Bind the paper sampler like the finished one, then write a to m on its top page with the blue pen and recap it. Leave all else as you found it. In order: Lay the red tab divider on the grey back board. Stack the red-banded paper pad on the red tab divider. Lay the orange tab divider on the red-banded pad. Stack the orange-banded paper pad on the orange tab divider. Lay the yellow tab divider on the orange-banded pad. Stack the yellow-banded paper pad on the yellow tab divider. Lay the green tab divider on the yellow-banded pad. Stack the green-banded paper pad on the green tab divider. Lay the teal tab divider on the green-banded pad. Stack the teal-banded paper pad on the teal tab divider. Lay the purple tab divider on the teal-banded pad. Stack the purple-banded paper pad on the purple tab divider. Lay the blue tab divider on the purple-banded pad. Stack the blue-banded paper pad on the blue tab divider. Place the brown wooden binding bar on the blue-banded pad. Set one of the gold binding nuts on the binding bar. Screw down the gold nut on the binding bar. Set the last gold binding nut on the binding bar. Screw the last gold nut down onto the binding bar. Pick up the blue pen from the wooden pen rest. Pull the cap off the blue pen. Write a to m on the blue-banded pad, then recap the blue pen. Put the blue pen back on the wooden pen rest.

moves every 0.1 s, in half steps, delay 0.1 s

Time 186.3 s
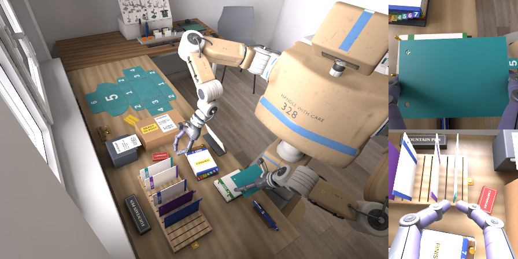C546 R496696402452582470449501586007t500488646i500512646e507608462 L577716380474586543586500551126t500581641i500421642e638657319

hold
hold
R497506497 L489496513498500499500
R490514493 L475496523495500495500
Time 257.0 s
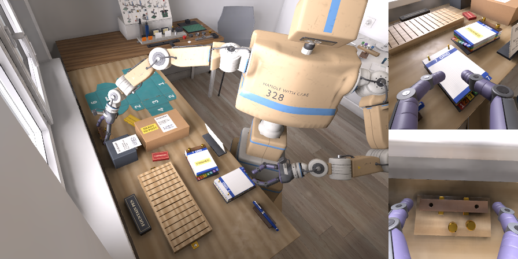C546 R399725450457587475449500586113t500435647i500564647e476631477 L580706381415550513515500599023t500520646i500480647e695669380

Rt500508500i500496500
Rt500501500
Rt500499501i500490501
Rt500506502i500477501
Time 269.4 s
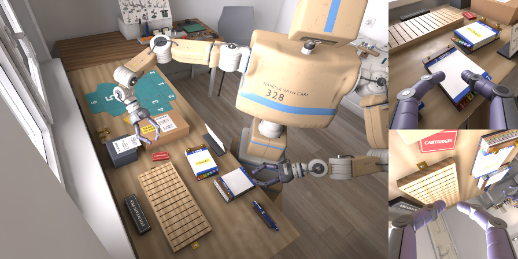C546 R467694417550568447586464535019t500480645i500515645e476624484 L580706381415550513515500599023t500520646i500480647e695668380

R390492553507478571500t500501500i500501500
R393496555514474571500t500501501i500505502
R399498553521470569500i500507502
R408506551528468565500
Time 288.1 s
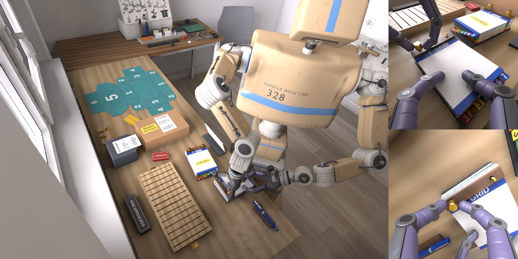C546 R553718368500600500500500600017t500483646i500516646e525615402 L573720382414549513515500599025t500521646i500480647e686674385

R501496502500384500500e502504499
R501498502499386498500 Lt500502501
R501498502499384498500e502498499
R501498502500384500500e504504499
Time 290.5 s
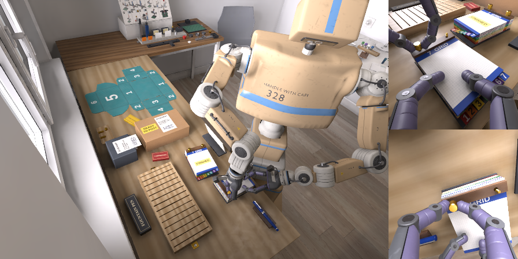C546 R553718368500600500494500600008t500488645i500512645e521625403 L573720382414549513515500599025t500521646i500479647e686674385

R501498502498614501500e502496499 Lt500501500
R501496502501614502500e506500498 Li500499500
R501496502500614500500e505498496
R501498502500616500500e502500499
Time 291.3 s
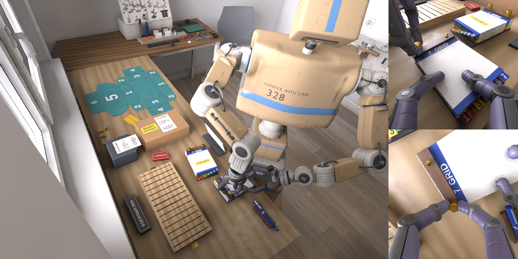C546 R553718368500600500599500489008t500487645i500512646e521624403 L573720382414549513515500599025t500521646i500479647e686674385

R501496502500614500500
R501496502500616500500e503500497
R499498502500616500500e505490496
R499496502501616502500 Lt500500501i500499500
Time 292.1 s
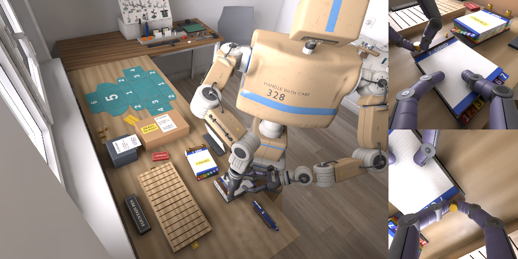C546 R553718368500600500477500403008t500487645i500512646e520627404 L573720382414549513515499599024t500520646i500480646e686674385

Lt500501500i500500501
hold
hold
R501496502500496500500t500508497i500488495
R501496502500486500500t500504499i500494498
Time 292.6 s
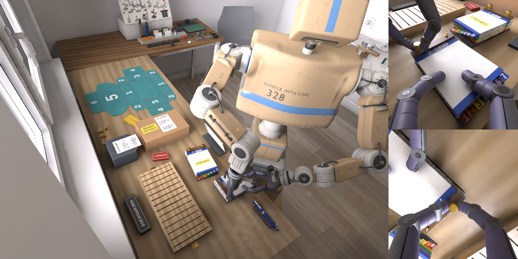C546 R553718368500600500470500405008t500487645i500512646e520627404 L573720382414549513515499599024t500521646i500481646e686674385

R501496502500450500500t500499500i500501500
R501496502498414501500t500498500i500502500
R501498504500396500500 Li500499500
R501498504500388500500e509478495
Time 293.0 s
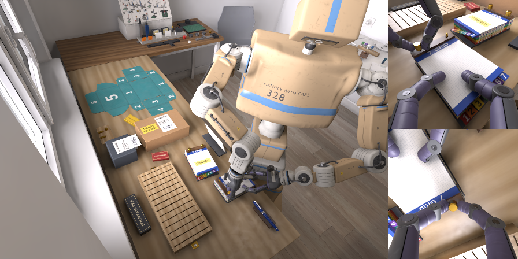C546 R553718368500600500505500400012t500485646i500514646e520625404 L573720382414549513515500599024t500521646i500481647e686674385

R501498502500386500500
R498498501500386500500
R501498502500384500500e515474494
R501496502500384500500 Li500499501
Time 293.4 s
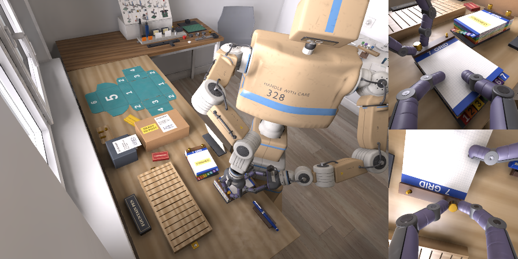C546 R553718368500600500579500438013t500485645i500514646e522621403 L573720382414549513515499599024t500521646i500480646e686674385

R501496502500384500500
R501498502499386498500
R501498502500384500500e508494498 Li500498501
R500496500500386500500e506500498
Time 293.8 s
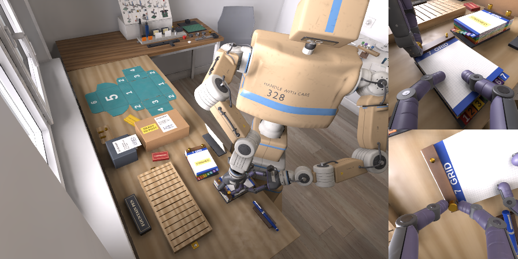C546 R553718368500600500598500521013t500485645i500514646e524615402 L573720382414549513515499599024t500521646i500480647e686674385

R499498502500386500500e502502499
R499498502500384500500e501502498
R501498502500386500500e503502497
R501496502500386500500e501502498
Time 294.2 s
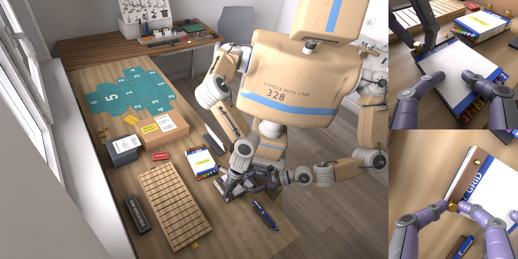C546 R553718368500600500547500588013t500485645i500514646e525615402 L573720382414549513515500599024t500521646i500480647e686674385

R501496502500386500500i500501500e502504499
R501498502500384500500t500499500
R501498502500382500500e503500497
R501498502499384498500e496508501 Li500497501
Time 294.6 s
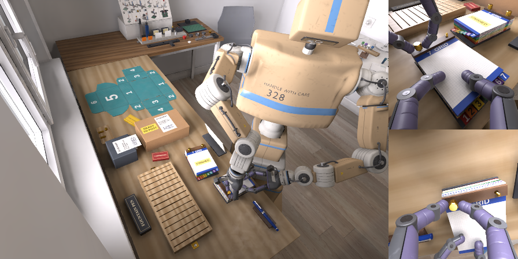C546 R553718368499600500454500589014t500484645i500515646e525615402 L573720382414549513515500599024t500521646i500480647e686675385

R499498502499384498500i500501501
R499496502500384500500t500499501e501502498
R501498502500386500500e500510500
R501498502500384500500i500501500e499508498
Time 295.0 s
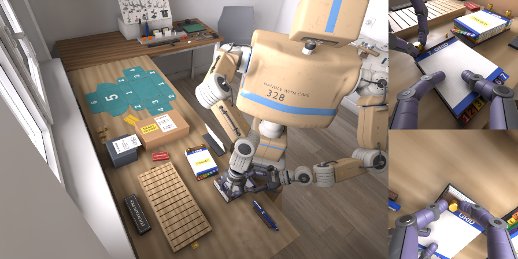C546 R553717368500600500405500532016t500484646i500516646e525615402 L573720382414549513515500599024t500521646i500480647e686674385

R501498502500384500500
R499498502500392500500t500502500i500499500
R499498502500436500500t500505498i500494498
Rt500504500i500496500
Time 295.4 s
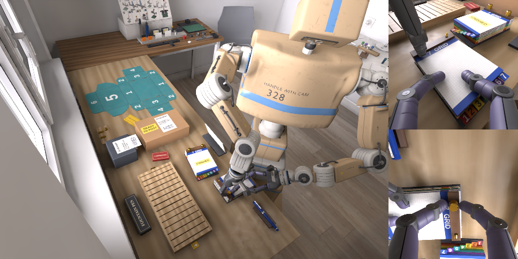C546 R553718368500600500413500450017t500483646i500517647e526613402 L573720382414549513515500599024t500520646i500480647e686674385

R501498502499500498500t500504498i500494498
R501496502499512498500t500508497i500489496
R501498502500548500500t500512495i500483492
R501498502500586500500t500510496i500485493
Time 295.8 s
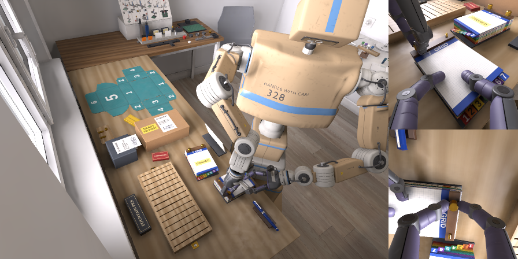C546 R553718368500600500416500446010t500487645i500513646e526613402 L573720382414549513515500599024t500520646i500480647e686674385

R501496502500608500500t500510496i500484493
R501496502501612502500i500485494
R501496502501614502500i500486494
R501496502498616501500t500509496
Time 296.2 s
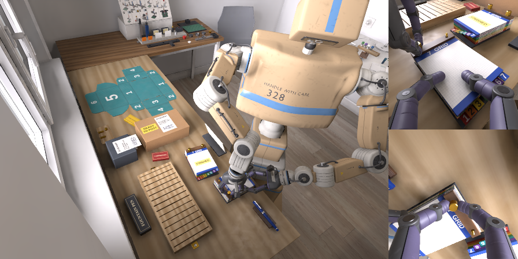C546 R553718368500600500401500515008t500488645i500512645e523618402 L573720382414549513515500599024t500520646i500480647e686674385

R499496502498618501500
R499498502500616500500t500508497i500487495
R501498502500614500500
R501496502500616500500i500488495e503510497 Li500497500
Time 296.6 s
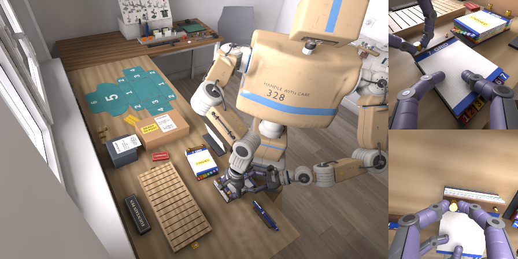C546 R553718368500600500448500586008t500488645i500512646e521623403 L573720382414549513515500599024t500520646i500480647e686674385

R501498502500614500500e504498499
R501498502500616500500t500507497i500490496
R499498502500616500500e502500499 Li500497501
R499498502500614500500
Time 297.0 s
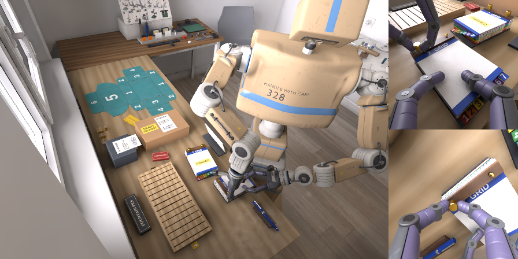C546 R553718368500600500533500595008t500488645i500512646e520625404 L573720382414549513515499599024t500520646i500479646e686674385

R501498502500614500500e505502496 Li500498501
R501496502502616499500e507496496
R501496504502616499500e504496499
R501498502500616500500e502500499 Lt500502500
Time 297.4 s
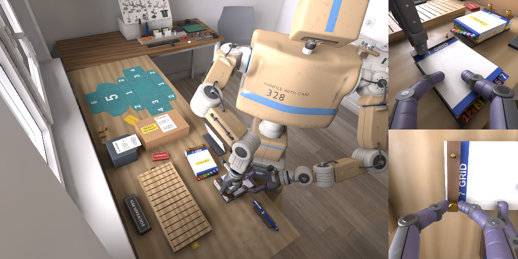C546 R553718368500600500596500526008t500487645i500512646e521625403 L573720382414549513515499599024t500520646i500479646e686674385

R501498502500614500500e502500499
R501496504500616500500e503502497 Lt500502501
R501498504500616500500e502502499
R501498502500618500500
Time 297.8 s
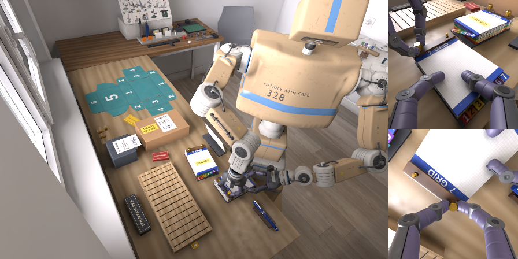C546 R553718368500600500589500454008t500487645i500512646e521625403 L573720382414549513515500599024t500521646i500480646e686674385

R501498502500616500500e502502499 Li500498502
R501498502500616500500t500508497i500489495e502500499
R501498502500614500500e502498499
R501498502500608500500 Li500498501
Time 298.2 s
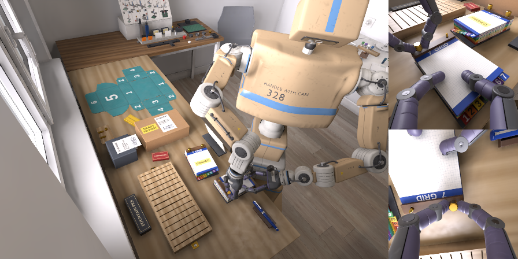C546 R553718368500600500521500402008t500487645i500512646e521625403 L573720382414549513515500599024t500521646i500480647e686674385

R501498502498568501500
hold
R501498502500504500500
hold
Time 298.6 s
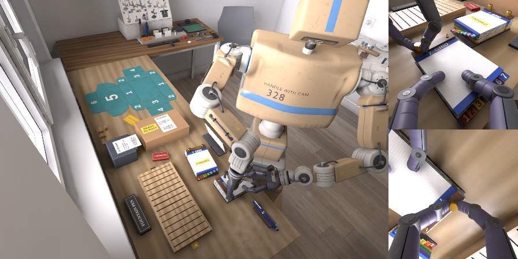C546 R553718368500600500470500405008t500488645i500512646e520626404 L573720382414549513515500599024t500521646i500480647e686674385

hold
R501498502500496500500t500505498i500491497 Li500498500
R501498502500484500500t500502499i500497499 Lt500501500
R501498502500450500500t500499500i500501500
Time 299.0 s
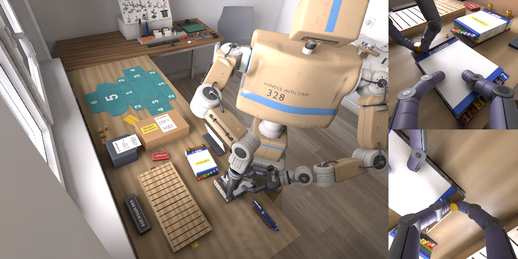C546 R553718368500600500470500404008t500488645i500512646e520626404 L573720382414549513515500599024t500521646i500480647e686674385

R501498502500414500500t500498500i500503500
R501498502500394500500t500498500i500502500e508478498
R501498502500388500500 Lt500501501
R501498502500382500500
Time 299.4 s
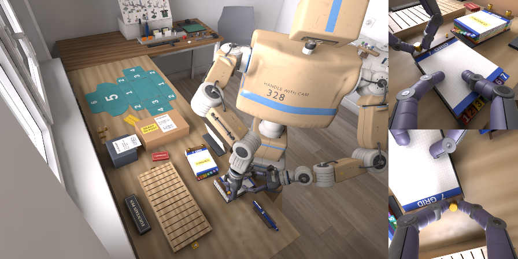C546 R553718368500600500525500403013t500485645i500515646e521623403 L572720382414549513515500599025t500521646i500480647e686674385

R501498502499384498500e511474495
R499498502499384498500
R499498502500388500500 Li500499500
R501498502500386500500
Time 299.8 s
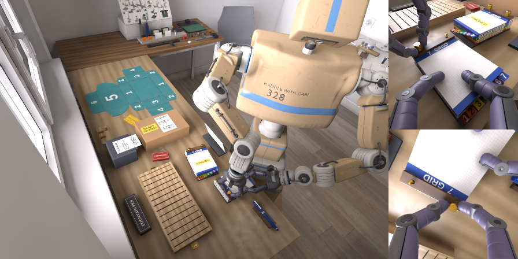C546 R553718368500600500591500458014t500485645i500515646e523618402 L573720382414549513515500599025t500520646i500479647e686674385

R501498502500386500500e512490499
R501498502500382500500e503502497
R500496500500382500500 Li500500501
R501496502500384500500e503500497
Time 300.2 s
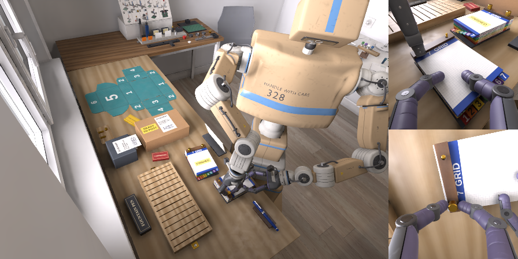C546 R553718368500600500586500551014t500485645i500515646e525615402 L573720382414549513515499599025t500520646i500479646e686675385

R501498502500384500500t500499500i500501500e499504498
R499500502499386498500e498506501 Le496500501
R499498502500384500500e502502499
R498496501498384501500e503496497
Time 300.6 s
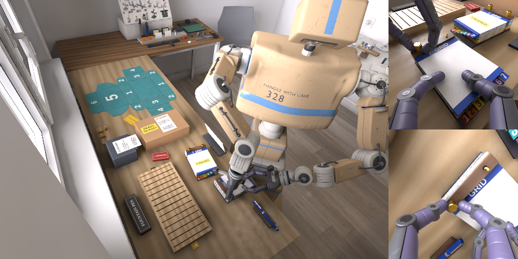C546 R553718368500600500527499596017t500483646i500517646e525615402 L573720382414549513515500599024t500521646i500480647e687675384

R497500503500384500500e501504498
R490498501499384502500t500502500i500495499e496508499
R487498497499384502500t500505499i500490497e500506500 Lt500501500i500500499
R489498497498384501500t500506498i500488496e499500498
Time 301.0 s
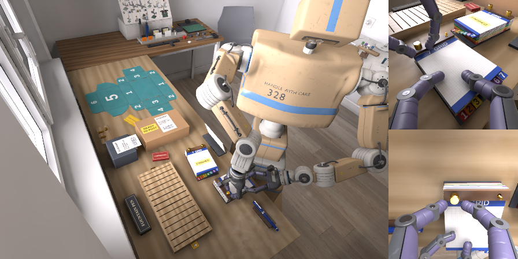C546 R554718369501600501435500576017t500484645i500517646e525616402 L572720382414549513515500599026t500520646i500478648e686674385

R490498494498384501500t500498501i500501501e499502498 Li500502499
R498498501498382501500i500505502e500502500 Li500502499
R500496500498384499500i500506502 Li500502500
R502498499499384498500i500504501e507490496
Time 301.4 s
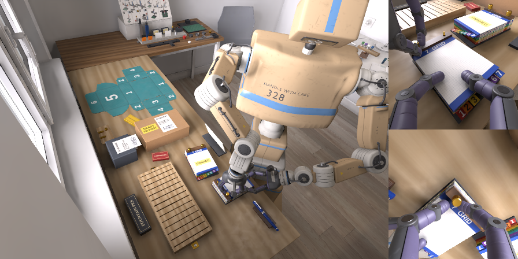C546 R553718368500600500401500511014t500485646i500515646e525616402 L572720382414549513515500599024t500520646i500479646e686674385

R501498498500392500500t500501500i500501501
R504498499500434500500t500504498i500493498
Rt500509497i500485495
R505498503499500498500t500512495i500477491
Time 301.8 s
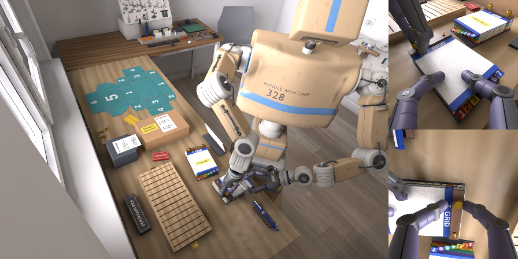C546 R552718368499600500418500442018t500486645i500520647e527613402 L572720382414549513515500599023t500520646i500480646e686674385

R505498503499512498500t500510496
R507498504500548500500i500478491
R507498504500586500500
R507498502499606498500i500480492
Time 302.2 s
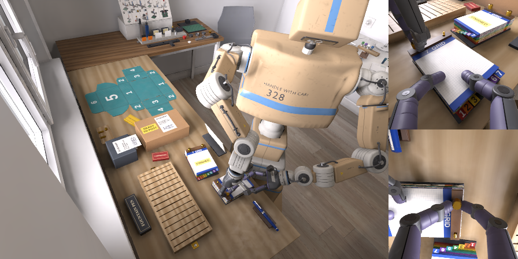C546 R552718368499600500410500456007t500492643i500516646e526614402 L572720382414549513515500599023t500520646i500480646e686674385

R505498505499616498500
R507498509502618499500i500479491
R507500510502618499500t500507497 Li500500501
R509500510501620498500 Li500499501
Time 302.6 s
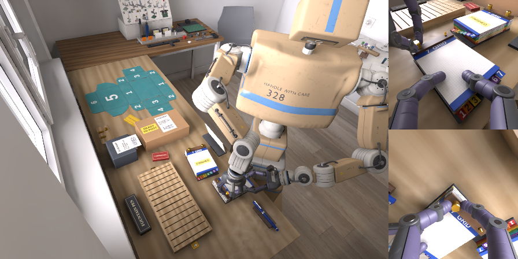C546 R552718367499600499406499534011t500491644i500519648e523619403 L573720382414549513515499599023t500521646i500481646e686674385

R511500511501616498500t500508497i500477490 Li500498501
R513498509501572498500i500480491 Li500497501
R510498507501528498500t500504499i500490496 L502508499i500496501
Rt500502500i500495499 Lt500499500
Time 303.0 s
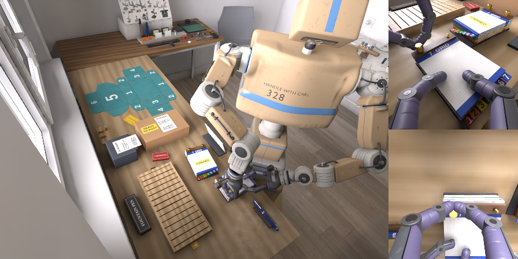C546 R551718367499600500454500589000t500494643i500506643e521623403 L573720382414549514515499599023t500522646i500483646e686674385

Rt500500501i500498500 Li500495501
R501498502500500500500i500499500 Lt500498500
Rt500502500i500496499
Rt500503499 Li500495502
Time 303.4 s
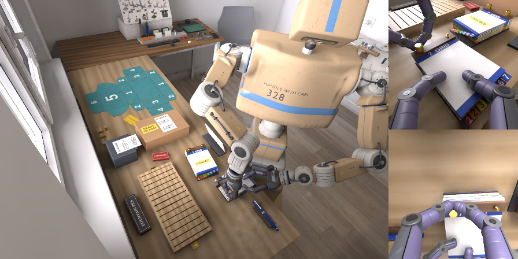C546 R551718367499600500456500590000t500493644i500506644e521624403 L573720382414549514515499599023t500521646i500482646e686674385

hold
Rt500503499i500496499 Li500495502
Rt500501500i500498500
Rt500499500i500499500 Lt500498500
Rt500495501i500504501 Li500494501
R503498503t500490501i500510501
Rt500489502i500511502
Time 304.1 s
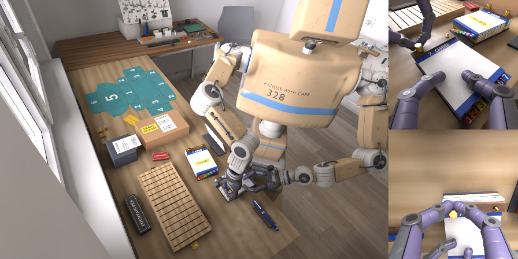C546 R551718367499600500456500590000t500491645i500508645e521624403 L573720382414549514515499599024t500521646i500481647e686674385

Rt500491501i500510501
Rt500493501i500506501
hold
Rt500499500i500503501
